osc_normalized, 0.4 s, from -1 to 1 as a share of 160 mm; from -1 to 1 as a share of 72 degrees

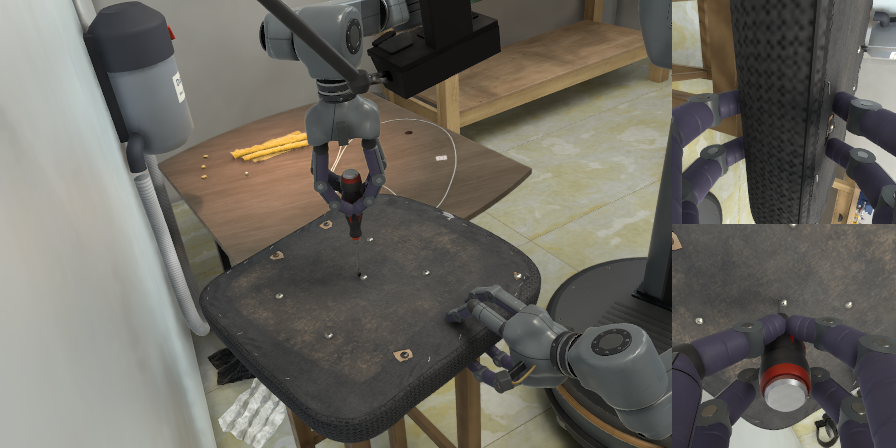R 675 -322 365, 0 -1 -100, -71 70 0, 0, tips 24 -7 171, 22 10 173, -22 6 174, -22 -7 175. L 647 -112 167, -11 -90 -43, -5 -42 90, 64, tips 22 46 175, 22 -37 175, -22 -37 175, -22 46 175. Camera 1243 318 873, -53 -65 -54, -71 69 -14

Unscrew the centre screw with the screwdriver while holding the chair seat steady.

[-0.003, -0.005, -0.021, 0.002, 0.001, 0.602, 1.00, 0.000, 0.000, 0.000, 0.000, 0.000, 0.000, 0.000, 0.000, 0.000, 0.000, 0.000, 0.000, 0.000, -0.001, 0.000, 0.000, 0.000, 0.000, 0.35, 0.000, 0.000, 0.000, 0.000, 0.000, 0.000, 0.000, 0.000, 0.000, 0.000, 0.000, 0.000]
